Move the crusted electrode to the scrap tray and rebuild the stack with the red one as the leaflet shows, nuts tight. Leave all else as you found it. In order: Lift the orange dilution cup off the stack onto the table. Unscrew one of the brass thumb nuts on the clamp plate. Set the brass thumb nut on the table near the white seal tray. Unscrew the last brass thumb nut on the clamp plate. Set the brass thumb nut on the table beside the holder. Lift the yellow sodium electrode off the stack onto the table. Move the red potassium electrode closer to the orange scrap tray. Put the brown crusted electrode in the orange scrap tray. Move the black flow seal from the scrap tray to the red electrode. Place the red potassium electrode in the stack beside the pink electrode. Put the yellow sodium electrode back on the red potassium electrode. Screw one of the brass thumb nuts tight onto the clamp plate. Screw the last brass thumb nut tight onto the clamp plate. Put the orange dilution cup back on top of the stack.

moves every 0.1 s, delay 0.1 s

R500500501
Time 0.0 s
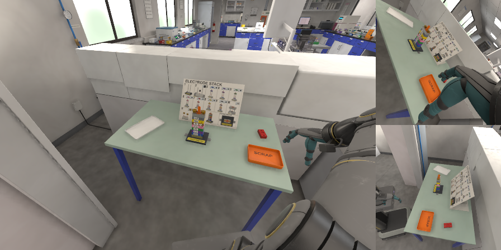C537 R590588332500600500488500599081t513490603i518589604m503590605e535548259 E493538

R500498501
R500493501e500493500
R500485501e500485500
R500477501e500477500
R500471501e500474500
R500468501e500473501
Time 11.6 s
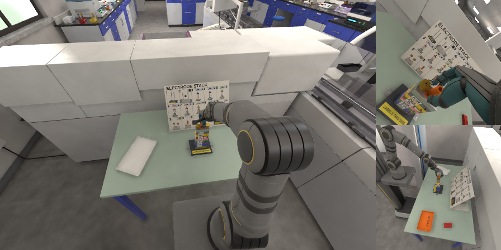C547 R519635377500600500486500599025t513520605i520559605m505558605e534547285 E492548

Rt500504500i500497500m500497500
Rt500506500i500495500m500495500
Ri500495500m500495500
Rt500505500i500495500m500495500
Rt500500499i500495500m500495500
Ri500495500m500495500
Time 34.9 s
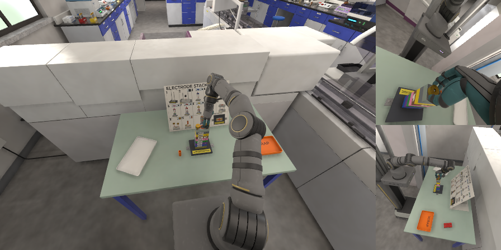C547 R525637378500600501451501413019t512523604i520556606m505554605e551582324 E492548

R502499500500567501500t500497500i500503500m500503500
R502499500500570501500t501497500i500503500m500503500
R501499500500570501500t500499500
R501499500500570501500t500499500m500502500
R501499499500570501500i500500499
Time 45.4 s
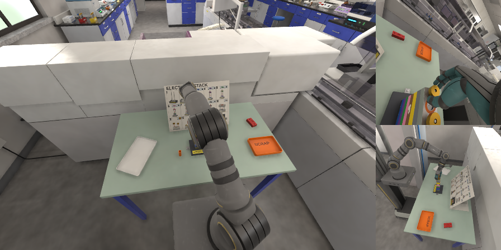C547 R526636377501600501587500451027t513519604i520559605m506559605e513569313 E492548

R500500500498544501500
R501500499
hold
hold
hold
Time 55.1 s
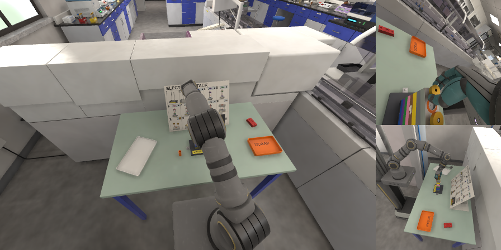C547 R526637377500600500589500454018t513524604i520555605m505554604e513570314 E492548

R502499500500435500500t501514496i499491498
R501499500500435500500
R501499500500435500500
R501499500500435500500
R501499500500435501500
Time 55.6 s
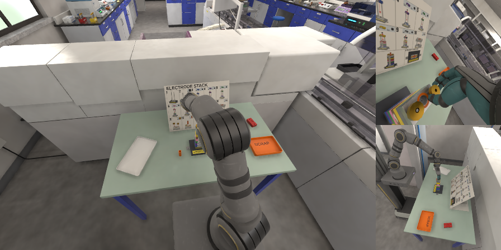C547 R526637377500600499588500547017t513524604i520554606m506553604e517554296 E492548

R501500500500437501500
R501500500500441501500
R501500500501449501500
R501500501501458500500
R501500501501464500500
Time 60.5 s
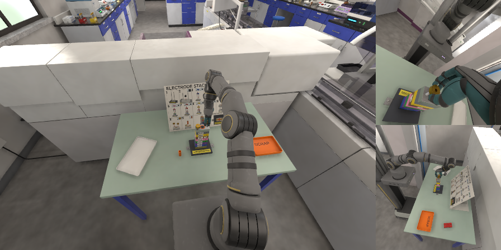C547 R525632377499600500473500404017t512524604i520555606m505554605e540582326 E492548

R489494497500504500500
R474491494500509500500
R453492489500517500500
R437498486500524500500
R427507484500530500500t502511497i499492498m500497499
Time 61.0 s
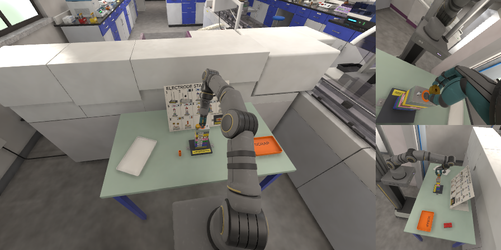C547 R515630375500600500461500408017t513524604i520555606m505554605e537577323 E492548

R423515483500534500500t503513496i499491497m500496499
R425525483500538501500t503514496m500495499
R428533483500540501500
R434543485500541501500
R441552487500540501500
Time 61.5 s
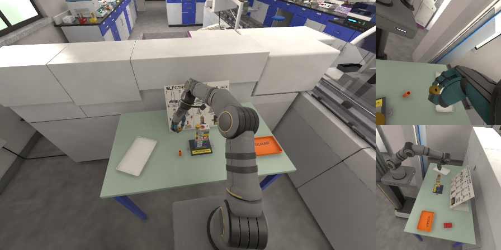C547 R486638369501600500424501435017t513524604i521554605m505553605e534570319 E492548

R451562489500539501500
R461569491500536501500
R473572494500532501500
R483571496501527501500
R492559498501519500500e494525515
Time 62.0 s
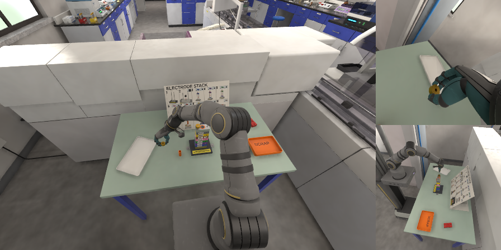C547 R466664364500600499401500485017t513524604i521554605m505553605e529572320 E492548

R497543498501511500500e496520511
R500524500501505500500
hold
Rt501509497i498493498m500498499
hold
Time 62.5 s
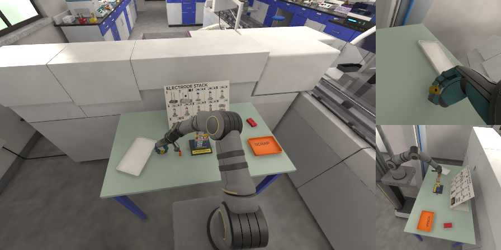C547 R463681364500600500400500503017t513524604i521554605m505553605e527580325 E492548

hold
hold
hold
R500500500
R500502500502500500500
R501503499503500501500
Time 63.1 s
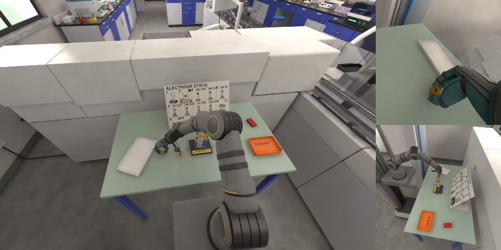C547 R463682364500600500400500503017t513524604i520555605m505553605e528580325 E492548

R501504499503500501500
R501504499503500501500
R500505500
R501506500
R501506500
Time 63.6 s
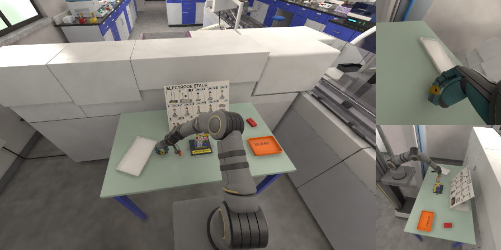C547 R463684364499600504400499502017t513524604i520555605m505553605e529581326 E492548

R501506500
R500506500
R500505500
R501499500t501511497i499492498
R501499500t501512497
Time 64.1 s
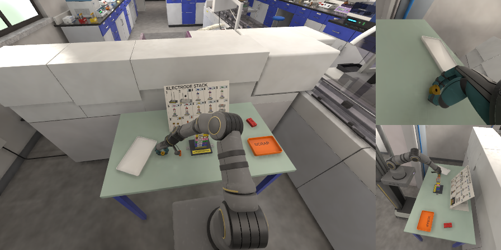C547 R463686364499600504400499502017t513524604i520554605m505553605e529583326 E492548

Rm500497499
hold
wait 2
Rt501510498i499493498m500497499
Rt500504499i500497499m500499499
Rt500499500i500501500m500501500
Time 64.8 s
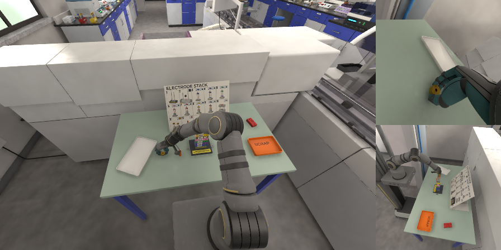C547 R463685363499600504400499502017t513524604i520554605m505553605e529582326 E492548

hold
Rt500498500i500502500m500502500
Rt500498500i500502500m500503500
Rt500496500i500505500m500506500
Rt500495500i500506500m500506500
Rm500505500
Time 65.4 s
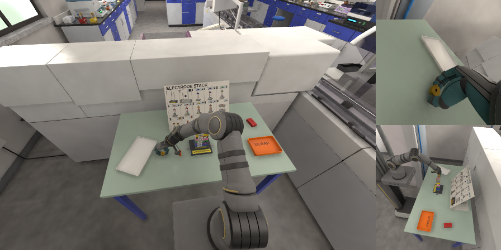C547 R463685363499600504400499502026t512520604i520559606m505559605e529583326 E492548

Ri500502500
R500499500
R501489500
R501475500
R505454501
R509439502499501500500
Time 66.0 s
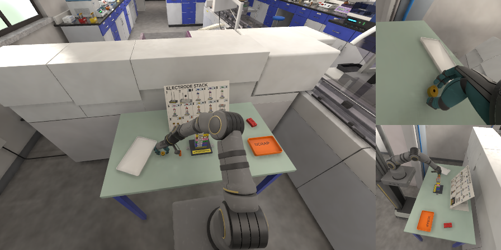C547 R463681363499600504400499502033t512517604i520562606m505562605e530577323 E492548

R515435504499516500500
R518441505499535500500
R520453505499552500500
R521463504499559499500
R519471504499555500500
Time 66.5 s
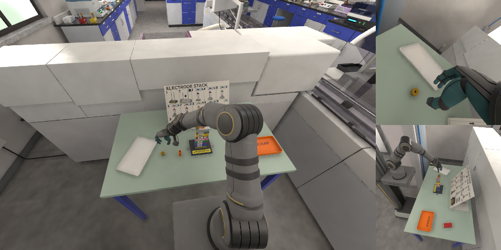C547 R470656365501600503410499543033t512517604i520562606m505562605e529557305 E492548

R515477504500546500500
R512481504501537500500
R510485503500533500500e463495463
R511486504500533500500e462500465
R513486504500536500500e460505464
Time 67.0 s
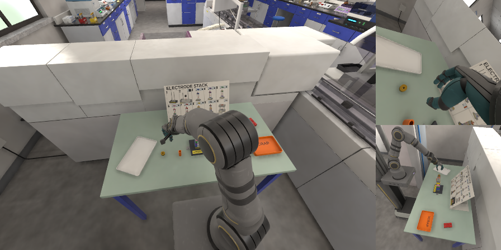C547 R475648366502600501449500586033t512517604i520562606m505562605e516552290 E492548

R514485505501538499500e455512463
R515483506501542498500e451519463
R517480507501550498500
R520478507501559499500
R522477507502565499500
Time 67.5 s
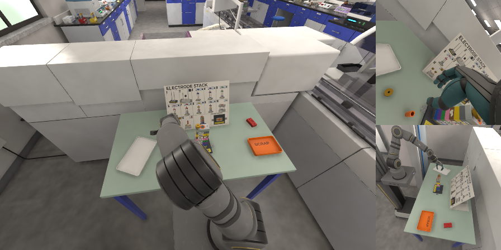C547 R482641368501600499515501599033t512517604i520562606m505562605e494560273 E492548

R524478507501567499500
R525480507501567498500
R527482507500567498500
R528483507500567498500
R530484507500567499500
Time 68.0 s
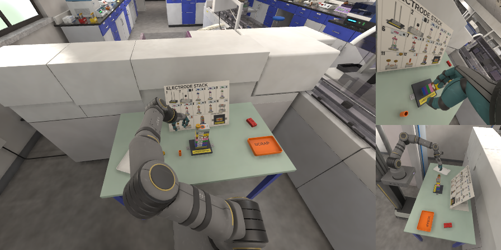C547 R492633371500600500586500551033t512517604i520562606m505562605e482574278 E492548

R532486508500567499500
R533489508499565499500
R530494507499554499500
R526498505499542500500
R522501504499533500500
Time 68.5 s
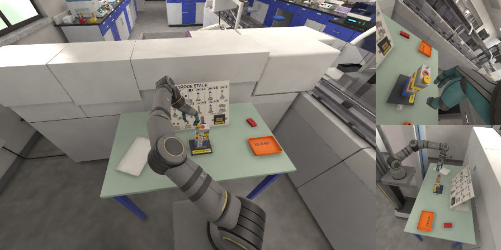C547 R504627374500600501591500458033t512517604i520562606m505562605e488585304 E492548

R521503503499530500500e532497529
R518508504499528500500e538489525
R514515503500526500500e535490521
R508521502500520500500e523498515
R504523501500512500500
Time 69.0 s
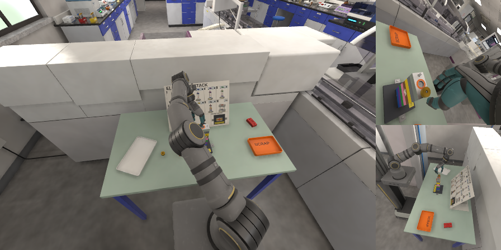C547 R512630375500600500563499422033t512517604i520562606m505562605e501584316 E492548

R502518501
R501510500
hold
hold
hold
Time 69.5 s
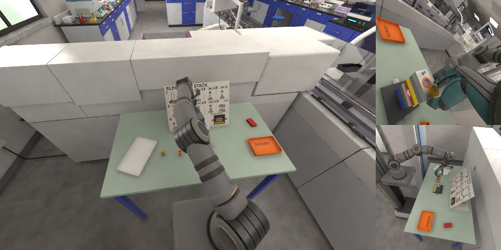C547 R513637376500600500554499416033t512517604i520562606m505562605e504585319 E492548

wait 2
Rt500503500i500496500m500497500
R501500500500498501500t500505500i500494500m500495500
R501500499501494501500i500494500
R500500499501486501500t500504500i500494500m500495500
R500499499500475500500t500503500m500495500
R501499500500459500500t500503500i500499499
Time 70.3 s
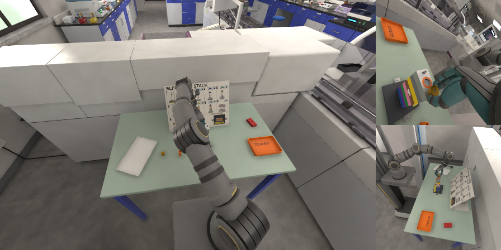C547 R513637375499600500560501420022t512522604i520556606m505557605e502584317 E492548

R501499500500444500500t500503499i499496499m500499499
R501499500500435500500t501511497i499493498m500497498
R501498499500431499500t502518494i498489497m500493497
R502499500501430499500m500493497
R502498500501430499500t501518494i498488496m500493497
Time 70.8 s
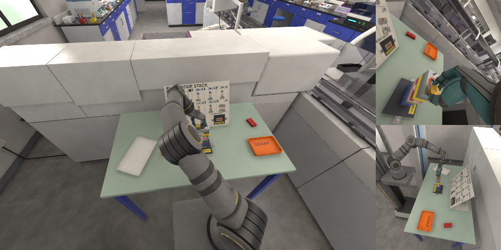C547 R513637375499600500599501484017t513524604i520555605m505553604e496571301 E492548

R502499501500431500500
R501499501500431500500m500494498
R501499501500431500500
R500499500500433501500
R500499500500443501500
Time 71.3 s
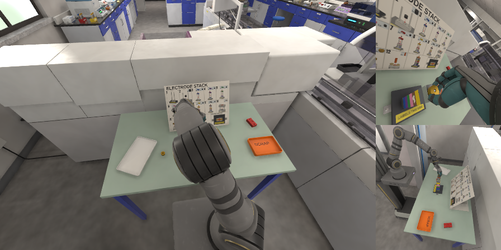C547 R514637376500600499555501583016t513524604i520554605m505553604e513551284 E492548

R500499500500454501500
R500499501501461500500
R501499501501464500500
R501499501500465500500
R501499501500465500500t501515496i499489497
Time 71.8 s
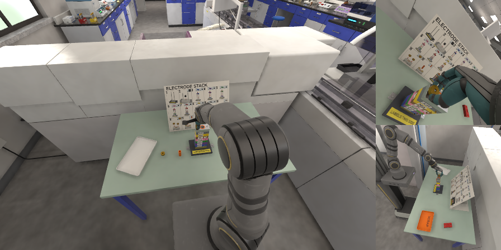C547 R513637375501600499496501600016t512525604i520554605m505553605e526548284 E492548

R501499501500465501500t501517494i499488496m499493497
R500499501500459501500
R500499501499449502500
R499498502499439502500
R499498502499433502500
